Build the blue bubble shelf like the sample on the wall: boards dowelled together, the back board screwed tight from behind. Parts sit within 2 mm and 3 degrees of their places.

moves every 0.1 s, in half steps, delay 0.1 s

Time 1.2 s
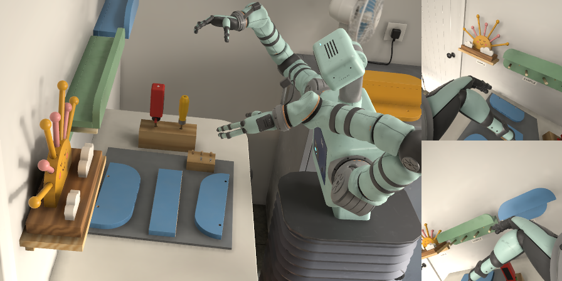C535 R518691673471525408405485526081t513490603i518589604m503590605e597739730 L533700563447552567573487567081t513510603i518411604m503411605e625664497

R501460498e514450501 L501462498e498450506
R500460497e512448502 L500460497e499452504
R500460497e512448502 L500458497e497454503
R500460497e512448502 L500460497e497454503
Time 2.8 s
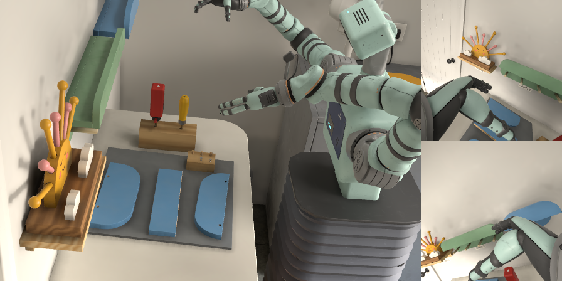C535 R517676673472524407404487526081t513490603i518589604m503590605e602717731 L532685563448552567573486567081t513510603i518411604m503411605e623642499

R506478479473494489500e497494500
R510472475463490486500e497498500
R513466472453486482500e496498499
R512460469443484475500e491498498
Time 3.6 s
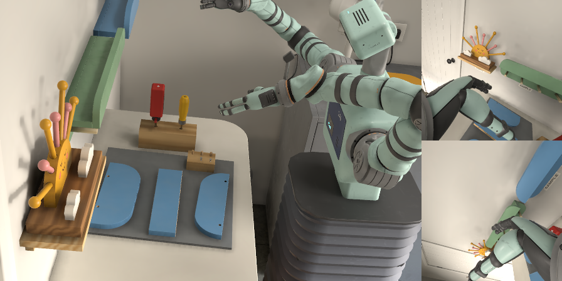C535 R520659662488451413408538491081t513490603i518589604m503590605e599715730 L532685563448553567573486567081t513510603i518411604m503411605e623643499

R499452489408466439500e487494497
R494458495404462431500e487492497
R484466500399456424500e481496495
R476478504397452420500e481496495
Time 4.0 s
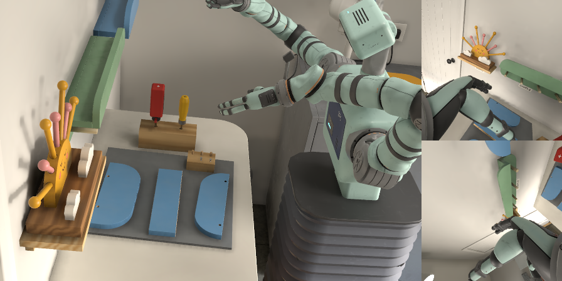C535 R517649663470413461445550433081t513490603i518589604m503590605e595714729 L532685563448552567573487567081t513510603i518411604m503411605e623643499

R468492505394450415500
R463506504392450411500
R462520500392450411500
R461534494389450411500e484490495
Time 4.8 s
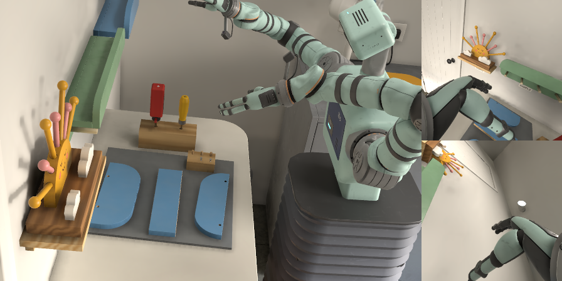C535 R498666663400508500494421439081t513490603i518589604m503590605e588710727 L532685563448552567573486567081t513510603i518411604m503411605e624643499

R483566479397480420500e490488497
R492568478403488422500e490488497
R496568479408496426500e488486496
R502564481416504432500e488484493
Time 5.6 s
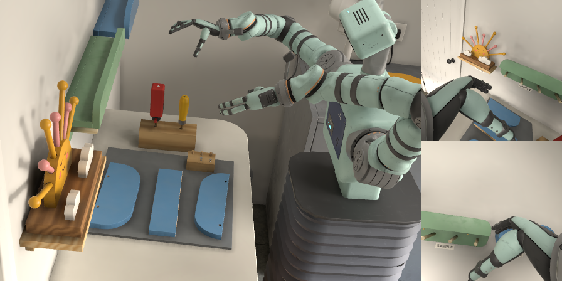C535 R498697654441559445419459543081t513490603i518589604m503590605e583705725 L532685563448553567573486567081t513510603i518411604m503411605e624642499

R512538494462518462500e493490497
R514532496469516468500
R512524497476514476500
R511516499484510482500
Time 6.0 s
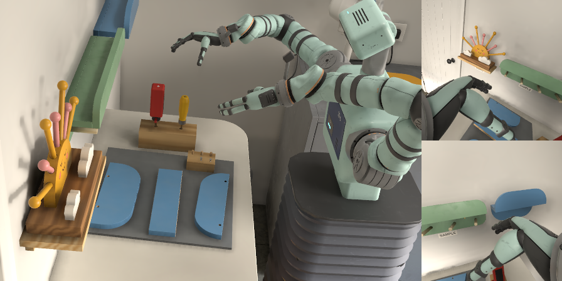C535 R500705653448557437420492559081t513490603i518589604m503590605e582704725 L532685563448552567573486567081t513510603i518411604m503411605e624642499

R508510499490506487500
R504504498495504493500
hold
hold
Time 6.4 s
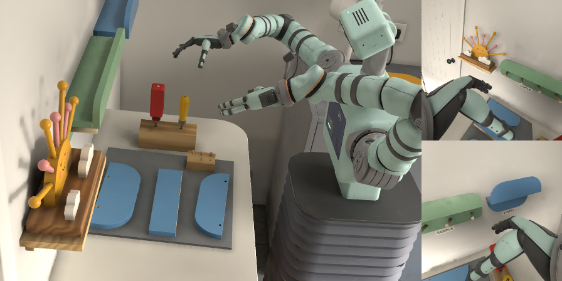C535 R501707653449557436422500562081t513490603i518589604m503590605e582704724 L532685563448552567573486567081t513510603i518411604m503411605e624642499

R503496500
hold
L503496497
L497488485500498503500
L488476460502496507500
L480464433506496512500
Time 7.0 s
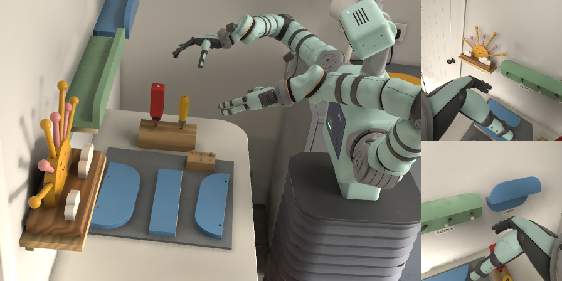C535 R501707653449557436422500562081t513490603i518589604m503590605e582704725 L531683560446552567572487568081t513510603i518411604m503411605e624645496

L470462407507494516500
L462474388507494516500e498574419
L456496383507494513500
L451526392504496508500
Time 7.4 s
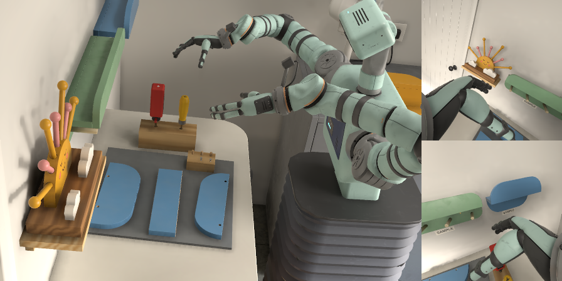C535 R501707653449557436422500562081t513490603i518589604m503590605e582704725 L523677539439542567571491570081t513510603i518411604m503411605e624661478

L441558414499502504500e449620429
L434584452497508500500e427626444
L433606495491514495500e409622466
L437612537485522493500e399612488
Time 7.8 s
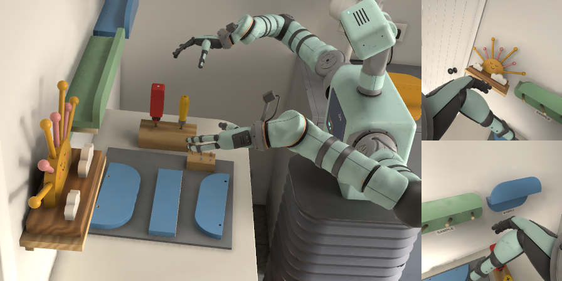C535 R501707652449558436422500562081t513490603i518589604m503590605e582703724 L509692524441541570574493567081t513510603i518411604m503410605e609688466

L448608568482526493500e400594507
L462594582480526497500e411574518
L475576582481524498500e424554524
L486554568486520499500e443538523
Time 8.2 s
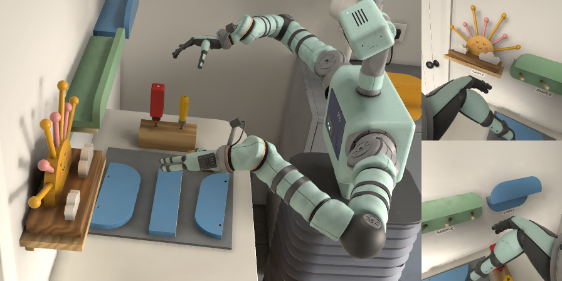C535 R501707652449558436422500562081t513490603i518589604m503590605e582703725 L499715539457553573586497552081t513510603i518411604m503410605e589704469

L496530543490514500500e463524517
L501510518e484510507
hold
hold
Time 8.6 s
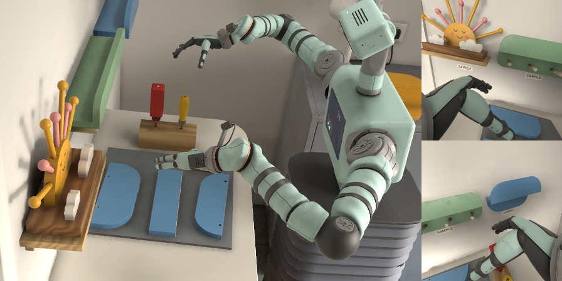C535 R501707653449558436422500562081t513490603i518589604m503590605e582703725 L497722547464557573590500544081t513510603i518411604m503410605e585707471

hold
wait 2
L503496500
L506494499
hold
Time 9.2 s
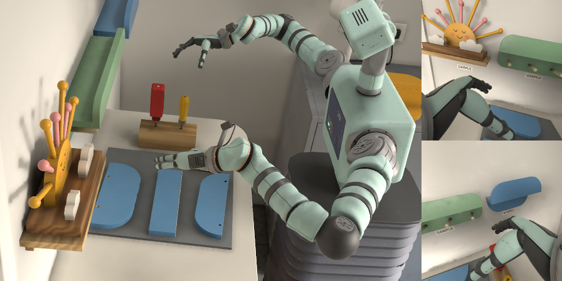C535 R501707653449558436422500562081t513490603i518589604m503590605e582703725 L498721547464557573589500545081t513510603i518411604m503410605e585707471

L503496500
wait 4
Ri501500500m501500500
Ri502500500
Rm502500500
hold
hold
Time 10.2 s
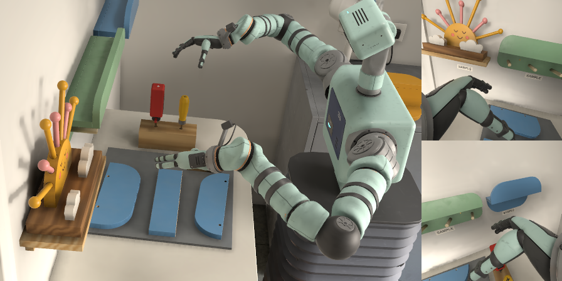C535 R501707653449558436422500562081t513490603i520589604m505590605e582703725 L498721547464557573589500545081t513510603i518411604m503410605e585707471

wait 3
Li499500500m500511500
Li497500500m500533492
Li496500500m501548473
Li496500500m502541461
Lm502522465
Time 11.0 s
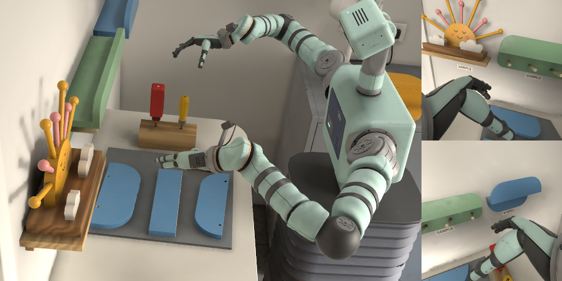C535 R501707653449558436422500562081t513490603i520589604m505590605e582703725 L498721547464557573589500545067t513510603i515411604m504450591e585707471

hold
hold
hold
Lm500500499 B500502499
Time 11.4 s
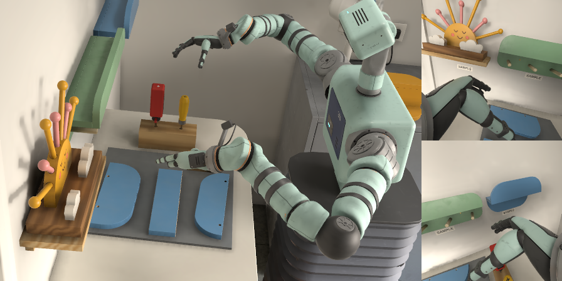C535 R501707653449558436422500562081t513490603i520589604m505590605e582703725 L498721547464557573589500545060t513510603i513412604m505463563e585707471

B498512496
B495526492
B493539487
B491549484
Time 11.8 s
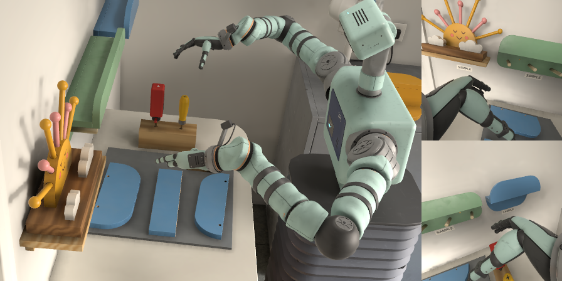C535 R503707650448557436423501564081t513490603i520589604m505590605e587703715 L498721544465558574590500543060t513511603i513412604m505463563e585707461

B490555482
B490555481
B491551483
B493542486
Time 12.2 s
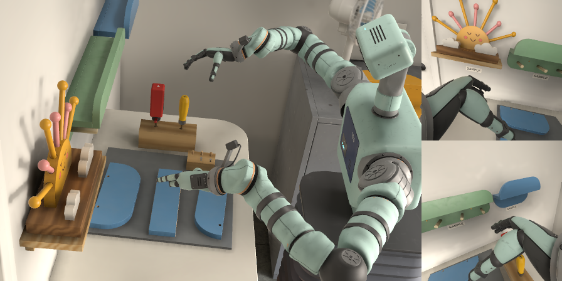C535 R511706629444558440426500568081t513490603i520589604m505590605e598703694 L500721524469557576593500538060t513511603i513412604m505463563e581707441

B495530490
B497516495
hold
hold
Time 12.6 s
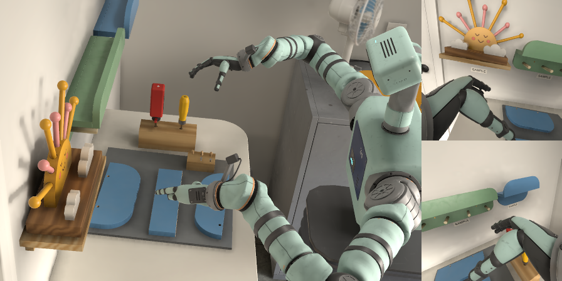C535 R514707621443558442428500570081t513490603i520589604m505590605e602703686 L500721516471557577593499536060t513511603i513412604m505463563e579707434

hold
hold
hold
hold
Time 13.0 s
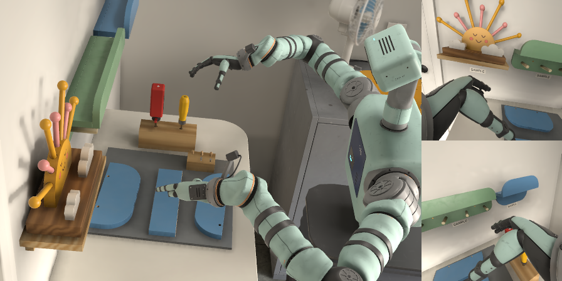C535 R514707623443557441428500570081t513490603i520589604m505590605e602703686 L500721518471558576593500536060t513511603i513412604m505463563e580707433

hold
hold
hold
R503500503i500499501 L503498505
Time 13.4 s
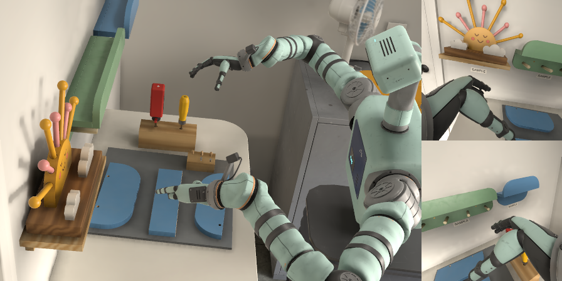C535 R514707622443558441428500570081t513490603i520589604m505590605e602703686 L500721517471557577593500536060t513511603i513412604m505463563e580707433

R506508502507496498500t500506501i500491501m500494500 L511508519493504499500
R509520505515490494500t500511501i500486501m500488500 L518518538484508497500
R511534509522484489500t500512501m500488500 L525528558477510497500
R513542513526482487500t500512500i500490499m500488500 L528534574471512497500
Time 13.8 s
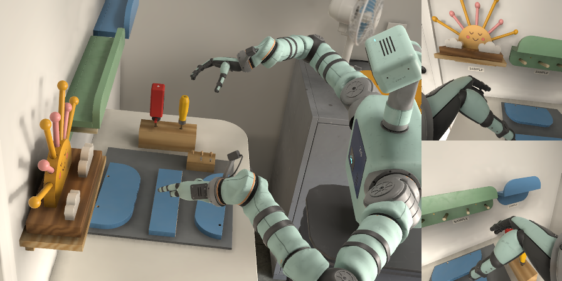C535 R515711623448564443425497566070t513497605i520578606m505582605e604703687 L503725523475564573595501532060t513511603i513412604m505463563e574709438

R514546514528482487500t500512500i500489500m500488500 L530538578468514498500
R513544513528480487500t500512500i500488500m500488500 L531538579470514496500
R514544511528480487500t500513500i500488500m500488500 L533538577470514496500
R515544510527480486500t500511500i500488500m500488500 L531538576470514496500
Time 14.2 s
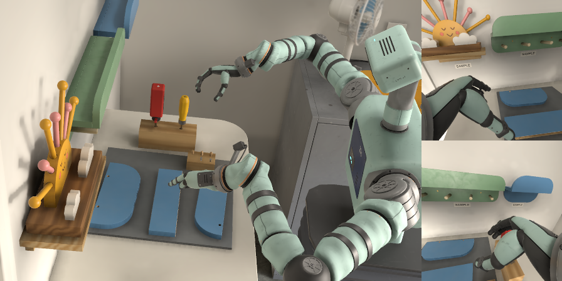C535 R518722627463579452415493553044t513511605i520565605m505568605e606703688 L509734540483579558598505521060t513511603i513412604m505463563e561712451

R515544510527480486500t500510500i500492500m500488500 L533538577470514496500
R514544508528482487500t500509500m500495500 L533538577470514496500
R514544508528482487500t500503500i500496500m500495500 L531540576470514496500
R514544508528480487500t500504500 L531540576471514495500
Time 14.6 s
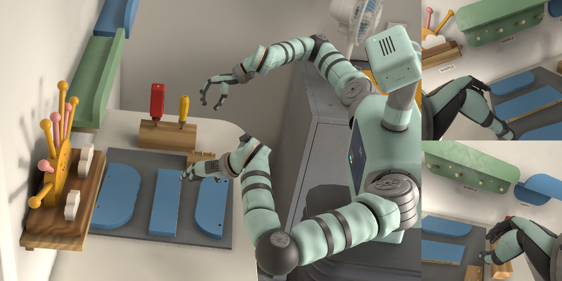C535 R521733629478591466408492538022t513522605i520556605m505557605e606704688 L516744557491592539599506509060t513511603i513412604m505463563e550713470

R514546508528480487500t501510497i500494498m500493498 L533538577471514495500
R514546508527482488500t500502500i500499500m500499500 L533538577470514496500
R514546508527482488500 L531540576471514497500
R515550507527482486500m500502501 L531544573471512497500
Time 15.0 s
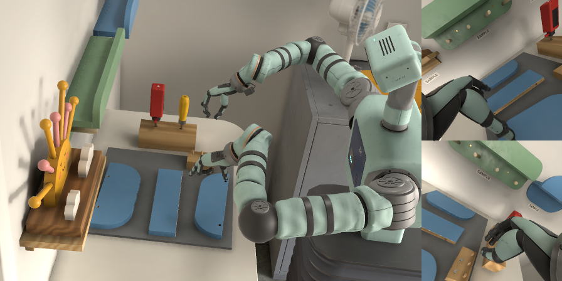C535 R524744632491598484403495522012t513527604i520552605m505552605e604706687 L523754574497598517600503498060t513511603i513412604m505463563e545713493

R513568506523484488500 L528556561476510498500
R510582503519488492500 L522568546481510498500
R506574499511494496500 L513564526491506498500
R503560497 L507552508497502500500
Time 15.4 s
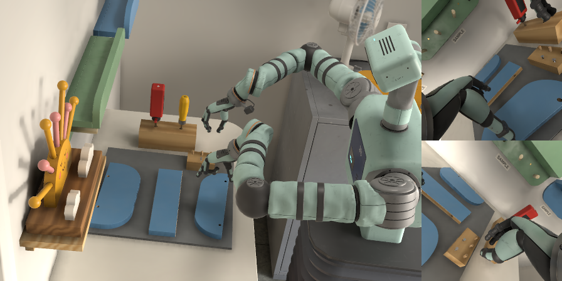C535 R527761635500600499401500511016t513525605i520553605m505554605e602714686 L528768586500600500599500490060t513511603i513412604m505463563e546718509

R503544497 L503538500
R503528497 L503526497
R503512497 L503512497
hold
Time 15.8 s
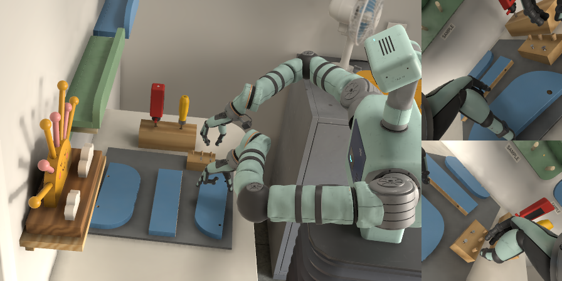C535 R527770634500600500401500511016t513525605i520553605m505554605e602719685 L528776587500600499599500489060t513511603i513412604m505463563e547722510

hold
hold
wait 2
R503494497 L501498496
R504494495
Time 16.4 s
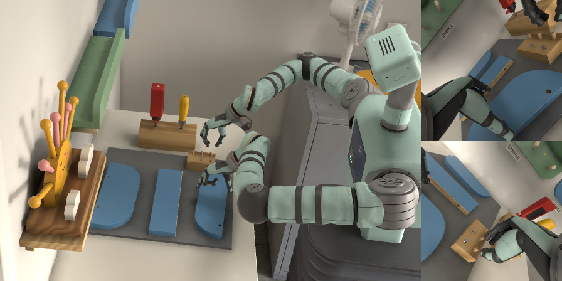C535 R527770634500600500401500511016t513525605i520553605m505554605e602719685 L528777587500600500599500489060t513511603i513412604m505463563e547722510

R503494497
hold
hold
Lt500502499i503497499
Li505495498
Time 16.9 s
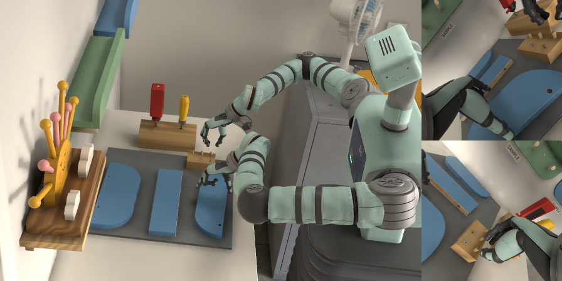C535 R527770634500600500401500511016t513525605i520553605m505554605e602719685 L528777587500600500599500489060t513511603i513412604m505463563e547722510

hold
hold
hold
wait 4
L503520497
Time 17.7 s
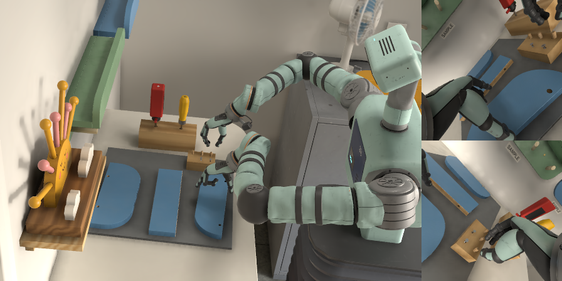C535 R527770634500600500401500511016t513525605i520553605m505554605e602719685 L528777587500600500599500489063t513512602i518411604m505463563e547722510

L503540497
L503540497
L503530497
L501522498
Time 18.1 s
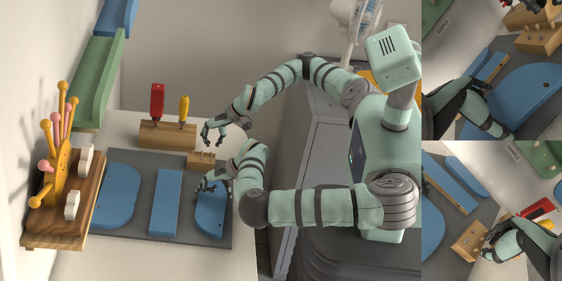C535 R527770634500600500401500511016t513525605i520553605m505554605e602719685 L528785586500600499599500489063t513512602i518411604m505463563e549727510

L501514498i501496498e502504504
L503506497i501494497
Lt499500500i501492496
Lt496499500i501490495
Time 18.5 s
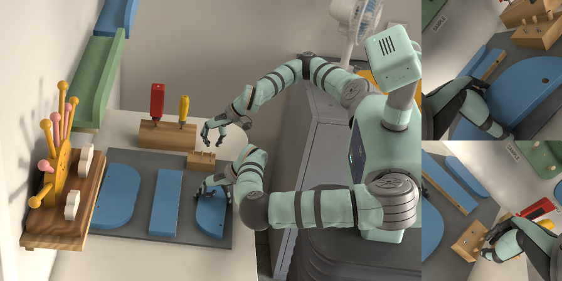C535 R527770634500600500401500511016t513525605i520553605m505554605e602719685 L528788586500600500599500489064t513513602i518408603m505463563e549728510

Lt494498499i501491495
Lt497494502i494507503
Lt503488502i494513504
Lt505494502
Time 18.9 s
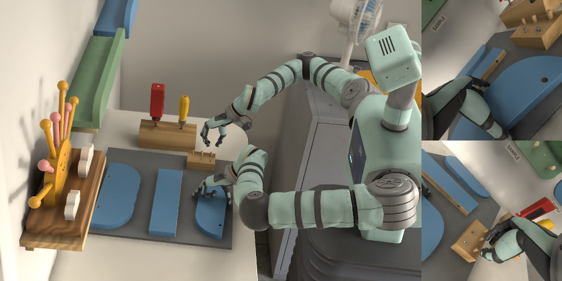C535 R527770634500600500401500511016t513525605i520553605m505554605e602719685 L528788586500600500599500489063t508511603i516407602m505463563e549728510

Lt504492503i499505502
Lt501486503i500510503m500500498
Lt499484503m500500497
L504500498t499487503i501506502
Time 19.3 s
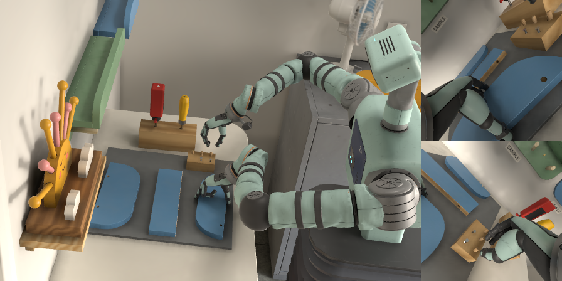C535 R527769634500600500401500511016t513525605i520553605m505554605e602719685 L528787586500600500599500489060t511509603i514411604m505463562e549728510

L512500497500506500500t499489502m500500497
L524500496501516498500t499490502
L538500494501526498500t498491502i501511504m500500498
L546500493500538500500t497490502i501512504m500500498
